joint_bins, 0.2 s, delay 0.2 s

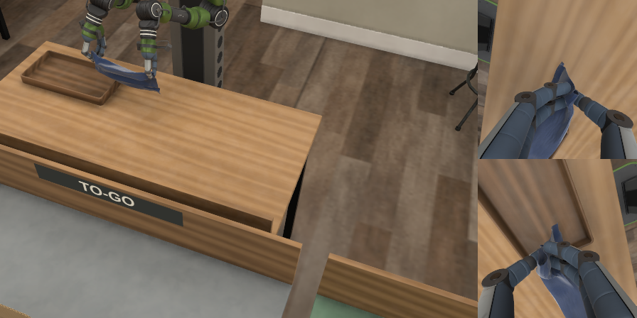R joints -16 0 119 -21 -86 -150, 492 -145 142, 0 1 -100, -94 33 0, 0, tips 0 -23 143, 12 -10 142, -12 -9 142. L joints -23 3 116 -25 -88 -145, 493 96 143, 0 0 -100, 95 32 0, 0, tips 0 23 143, 12 9 142, -12 9 142. Torso joints 661. Base. Camera 1842 950 1347, -64 -23 -73, -37 93 4

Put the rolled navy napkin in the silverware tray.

151 131 124 137 133 116 0 128 128 128 128 128 128 128 128 128 113 142 108 120 128 141 0 128 128 128 128 128 128 128 128 128 128 128 128 128
